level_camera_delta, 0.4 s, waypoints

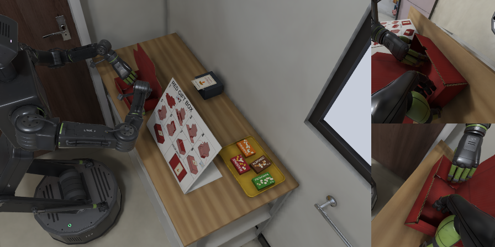R -201 1163 1002, 12 99 -11, -36 15 92, 85, tips 14 -3 125, 21 97 125, 4 97 125, -12 97 121, -28 97 106. L -280 1146 1186, 33 88 34, -53 -13 84, 35, tips 15 -24 124, 21 -75 125, 4 -73 125, -13 -70 122, -28 -73 109. Base. Camera 1188, 2 79 61, 100 -3 0

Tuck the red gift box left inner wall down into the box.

R499508498497500499502t500500500i500504500m500500501r500500500l500500500 L504505505511501495491t500495499i500506500m500504500r500504500l500504500 B500500500
